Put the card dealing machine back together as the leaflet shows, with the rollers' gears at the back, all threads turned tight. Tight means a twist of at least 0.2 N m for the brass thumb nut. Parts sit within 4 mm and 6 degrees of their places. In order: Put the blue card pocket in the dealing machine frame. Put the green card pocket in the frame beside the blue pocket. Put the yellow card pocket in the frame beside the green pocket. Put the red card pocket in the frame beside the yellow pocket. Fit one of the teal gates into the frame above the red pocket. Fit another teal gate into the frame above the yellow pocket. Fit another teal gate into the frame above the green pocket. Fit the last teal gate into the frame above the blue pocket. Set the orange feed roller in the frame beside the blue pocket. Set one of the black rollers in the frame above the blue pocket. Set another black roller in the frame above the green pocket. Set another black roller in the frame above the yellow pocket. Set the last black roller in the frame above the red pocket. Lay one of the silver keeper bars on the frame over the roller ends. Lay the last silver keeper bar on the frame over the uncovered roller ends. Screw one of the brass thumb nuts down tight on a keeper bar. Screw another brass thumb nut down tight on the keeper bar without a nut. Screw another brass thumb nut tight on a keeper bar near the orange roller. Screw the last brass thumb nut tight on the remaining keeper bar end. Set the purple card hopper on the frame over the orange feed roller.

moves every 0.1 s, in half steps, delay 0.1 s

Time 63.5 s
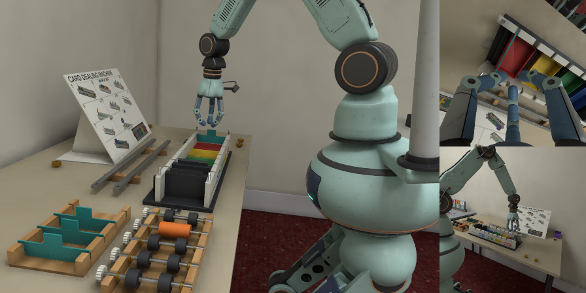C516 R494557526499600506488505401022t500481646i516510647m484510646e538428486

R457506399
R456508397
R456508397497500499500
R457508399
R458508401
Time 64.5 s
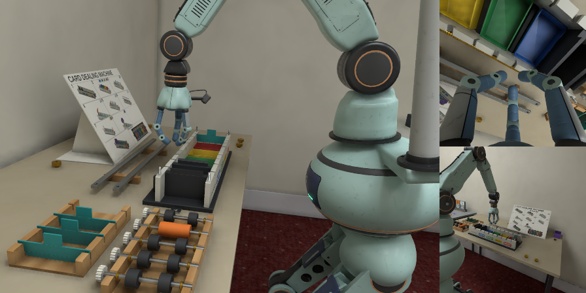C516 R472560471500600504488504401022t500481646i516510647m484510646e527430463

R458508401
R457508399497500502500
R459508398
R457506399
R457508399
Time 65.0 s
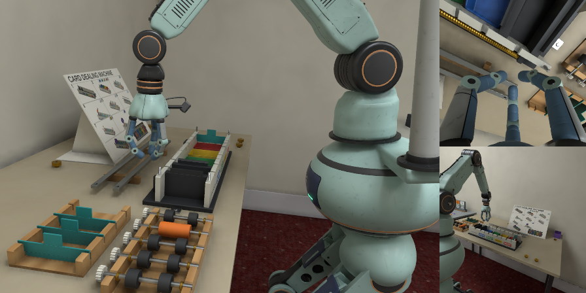C516 R460562444500600502488502401022t500481646i516510647m484510646e521437451

R458508401497500499500
R458508401
R457508399
R457508399
R459512402497500502500
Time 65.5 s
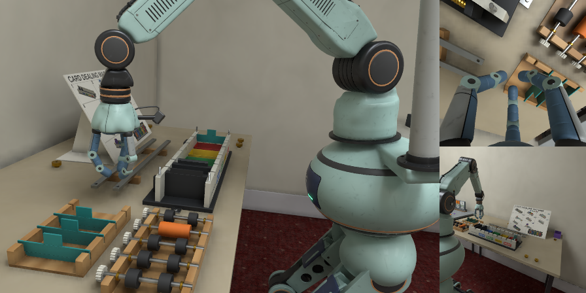C516 R449564416500600502488502401022t500481646i516510647m484510646e514447437

R463516412
R474520438
R484524465
R493516486
hold
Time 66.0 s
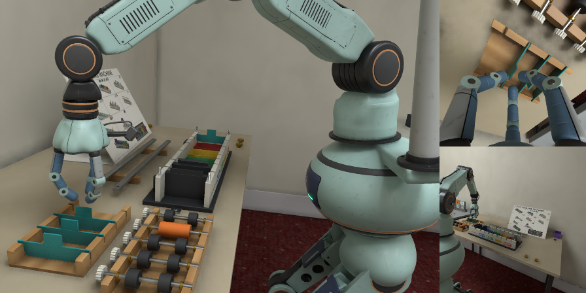C516 R441569396500600501488501401022t500481646i516510647m484510646e509461427

hold
hold
R499506503
R499514503499500498500
R499522503
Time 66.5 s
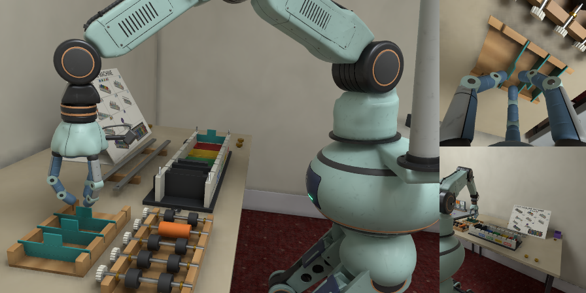C516 R441570396499600500488500401022t500481646i516510647m484510646e508461426

R498526501
R498526501
R500524500
R500514500
hold
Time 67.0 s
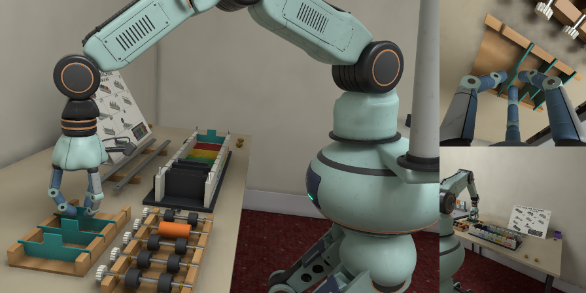C516 R440576396500600500488500401022t500481646i516510647m484510646e507465426

hold
Rt500504500i496497500m503498500
hold
Rt500504500i496497500m503498500
Rt500504500i495497500m504498500
Rt500504500i495497500m503498500
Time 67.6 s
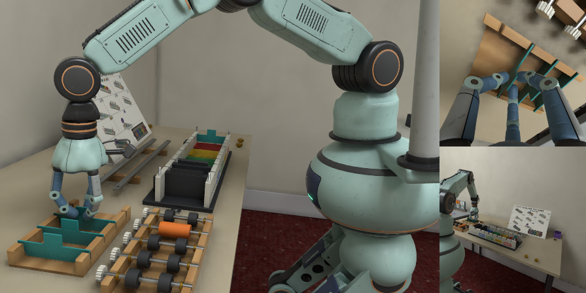C516 R440577396500600500488500401015t500484646i513507647m486508646e506466426

Rt500504500i495497499m504498500
Rt500504500i495497499m504498500
Rt500499500i499499499m504498500
Rt500499500m504497500
Rm504497500
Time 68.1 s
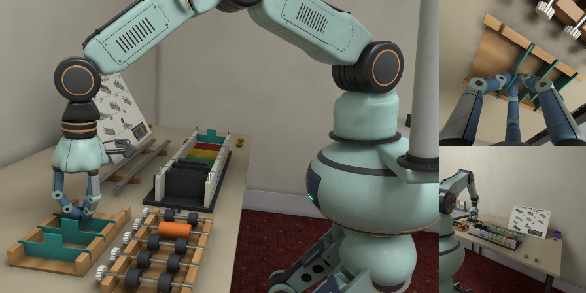C516 R440577396500600500488500401005t500488647i508505647m492506647e506466426

Rt500502499i499499499m501499499
Rt500510496i489494494m510494493
Rt500517491i480488486m519489485
Rt500521487i475485480m524486480
Ri476486481
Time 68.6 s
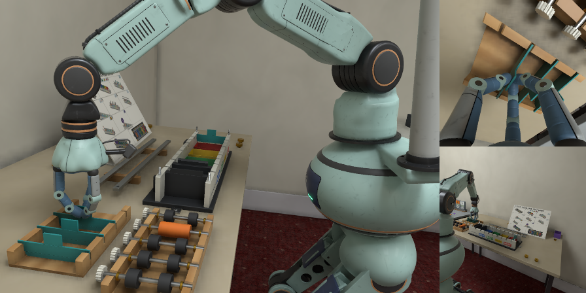C516 R440577396500600500488500401001t500489646i507504646m494504646e506466426

hold
Rm523486481
hold
hold
R500480500
R501458502
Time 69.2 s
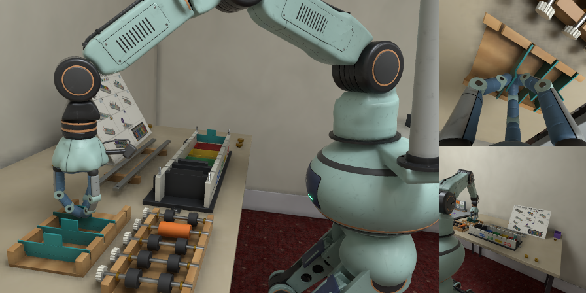C516 R441577396500600500488500401000t500490645i505504645m495504645e506466426

R502440511
R505434523
R510440548
R516452571502500499500
R518466589
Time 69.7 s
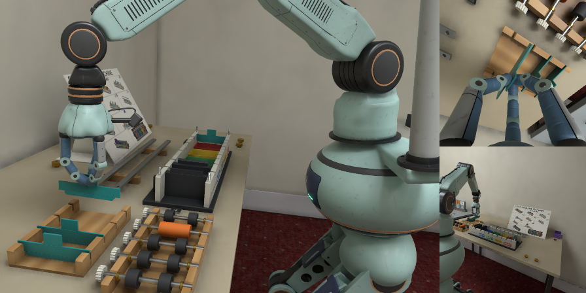C516 R442561404500600500488500401000t500490645i505504645m495504645e511455430

R521480597
R522490603
R523494604
R527496609
R528496608
